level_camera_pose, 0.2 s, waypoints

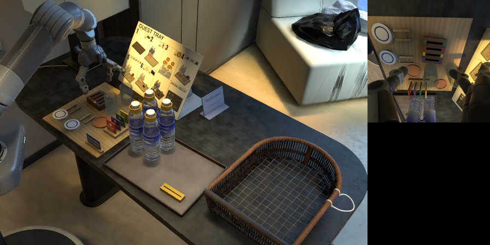R -351 1038 1432, 9 99 -10, 67 1 74, 103, tips 0 -64 176, 30 122 159, 0 62 178, -30 124 157. Base. Camera 1934, 1 66 75, 100 -2 0
R412760608509599490567501574103t500500500i500500500m500500500r500500500 B500500500

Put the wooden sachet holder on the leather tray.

R411768614509599491571500571102i500503497
